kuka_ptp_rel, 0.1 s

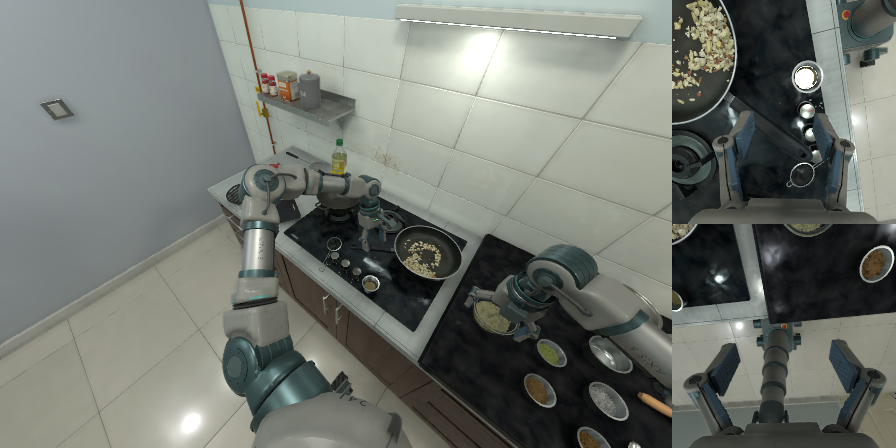R joints 111 27 -88 99 -71 97 -106, 447 -66 1164, 0 0 -100, 0 -100 0, 96. L joints -47 134 32 90 140 -65 93, 506 307 1061, -5 -32 -95, -98 20 -2, 66. Torso joints 397. Base. Camera 57 58 1700, 48 48 -74, 70 -71 0

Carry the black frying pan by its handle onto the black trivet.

L: PTP_REL {A1 -1.10, A2 -0.79, A3 -0.24, A4 -0.38, A5 2.23, A6 4.06, A7 5.07}
L: GRIP(63.2)
